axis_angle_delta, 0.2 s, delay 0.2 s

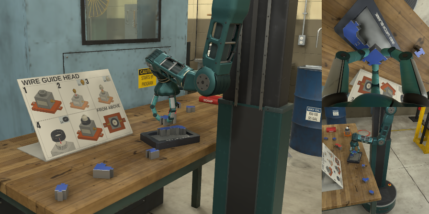R -38 -325 101, 0 0 -100, 100 5 0, 35, tips 0 -25 151, 21 12 151, -23 14 152. Base. Camera 1013 487 460, -76 -61 -23, -63 78 2

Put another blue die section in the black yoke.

position: -5.9 4.7 -0.9; rotation: -0.04 -0.02 -1.00 7.2; gripper: 2.0; thumb: -0.1 2.9 -1.6; index: -3.9 -1.6 -2.7; middle: 4.2 -2.4 -3.3
base: 0.0 0.0 0.0
